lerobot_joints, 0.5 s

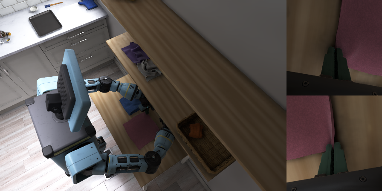R joints 80 33 -103 67 97 -58 -59, 517 -220 819, -2 21 -98, 100 1 -2, 3. L joints 71 2 -86 49 76 -68 -44, 519 -7 819, -1 -19 -98, -100 0 1, 3. Torso joints 516. Base. Camera 158 -553 2236, 26 43 -87, 85 -53 -1
{"right_j1.pos": 80.0, "right_j2.pos": 32.6, "right_j3.pos": -103.0, "right_j4.pos": 66.9, "right_j5.pos": 96.6, "right_j6.pos": -57.7, "right_j7.pos": -59.0, "right_grip.pos": 2, "left_j1.pos": 71.4, "left_j2.pos": 2.4, "left_j3.pos": -85.8, "left_j4.pos": 49.2, "left_j5.pos": 76.1, "left_j6.pos": -67.6, "left_j7.pos": -43.8, "left_grip.pos": 2, "t1.pos": 516.4, "forward.pos": 0.0, "left.pos": 0.0, "turn_left.pos": 0.0}

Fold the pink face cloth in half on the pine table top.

{"right_j1.pos": 86.9, "right_j2.pos": 43.9, "right_j3.pos": -109.9, "right_j4.pos": 93.9, "right_j5.pos": 74.6, "right_j6.pos": -47.7, "right_j7.pos": -35.0, "right_grip.pos": 1, "left_j1.pos": 75.1, "left_j2.pos": 12.7, "left_j3.pos": -93.0, "left_j4.pos": 78.7, "left_j5.pos": 60.4, "left_j6.pos": -65.1, "left_j7.pos": -19.4, "left_grip.pos": 0, "t1.pos": 516.7, "forward.pos": -0.1, "left.pos": -0.1, "turn_left.pos": 0.0}
